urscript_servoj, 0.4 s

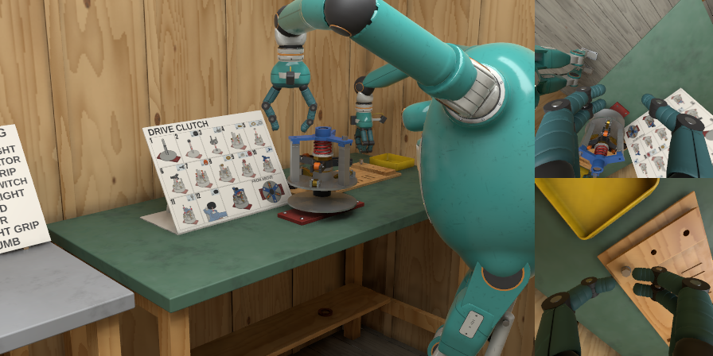R joints 79 77 -104 53 121 -64 -141, 470 -599 66, 0 1 -100, -58 81 1, 21, tips 0 -19 130, 12 18 130, -12 19 131. L joints 128 78 -105 112 -63 81 71, 408 239 317, 1 0 -100, 95 33 1, 50, tips 0 34 145, 12 -33 147, -12 -33 146. Torso joints 480. Base. Camera -167 1655 604, 39 -88 -26, -91 -41 -1
servoj([1.3847, 1.3505, -1.8129, 0.9273, 2.1059, -1.1104, -2.4636]) # right
rq_move(213) # right
set_thumb([0.000, -0.019, 0.130]) # right
set_index([0.012, 0.018, 0.130]) # right
set_middle([-0.012, 0.019, 0.131]) # right
servoj([2.2329, 1.3596, -1.8329, 1.9461, -1.0929, 1.4183, 1.2399]) # left
rq_move(155) # left
set_thumb([0.000, 0.034, 0.145]) # left
set_index([0.012, -0.033, 0.147]) # left
set_middle([-0.012, -0.033, 0.146]) # left
set_torso([0.480])
set_base([0.000, 0.000, 0.0000])

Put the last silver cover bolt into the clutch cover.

servoj([1.3752, 1.3391, -1.8088, 0.9169, 2.1063, -1.1047, -2.4625]) # right
set_thumb([0.000, -0.019, 0.129]) # right
set_middle([-0.012, 0.018, 0.131]) # right
rq_move(154) # left
